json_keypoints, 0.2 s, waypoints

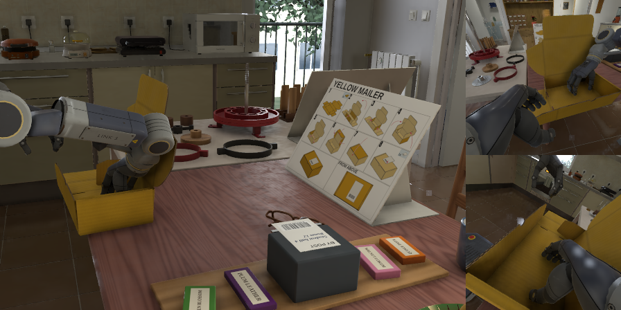R 525 26 770, -26 -1 -97, -13 99 3, 73, tips 15 3 124, 21 90 126, 4 90 125, -12 91 121, -27 92 108. L 389 229 870, 11 -55 -83, -99 -12 -5, 52, tips 15 -13 124, 21 -80 125, 4 -81 125, -13 -81 122, -27 -83 109. Base. Camera 391 -1042 1219, 36 89 -30, 93 -37 1
{"right": {"points": [555.9, 26.6, 885.5, 531.1, -19.9, 768.2, 518.8, 71.8, 770.9], "thumb": [15.0, 2.7, 124.3], "index": [21.1, 90.5, 125.6], "middle": [4.0, 90.0, 125.2], "ring": [-12.4, 90.8, 121.5], "little": [-27.2, 92.5, 108.0]}, "left": {"points": [376.1, 295.4, 969.2, 353.3, 224.9, 868.2, 424.7, 233.7, 871.6], "thumb": [14.9, -13.4, 124.2], "index": [20.9, -80.4, 125.2], "middle": [3.9, -80.6, 125.0], "ring": [-12.6, -80.9, 121.5], "little": [-27.1, -83.3, 109.2]}, "base": [0.0, 0.0, 0.000]}

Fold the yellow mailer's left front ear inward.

{"right": {"points": [552.3, 28.0, 876.9, 525.6, -22.1, 761.6, 512.6, 69.1, 761.8], "thumb": [15.0, 3.6, 124.3], "index": [21.0, 90.0, 125.5], "middle": [3.0, 89.9, 125.3], "ring": [-13.2, 94.5, 121.7], "little": [-27.2, 92.6, 108.0]}, "left": {"points": [354.5, 292.3, 958.5, 329.1, 235.0, 849.7, 402.5, 238.4, 855.7], "thumb": [15.0, -12.9, 124.2], "index": [20.9, -80.8, 125.2], "middle": [4.0, -81.0, 125.0], "ring": [-12.6, -81.3, 121.5], "little": [-27.1, -83.5, 109.2]}}
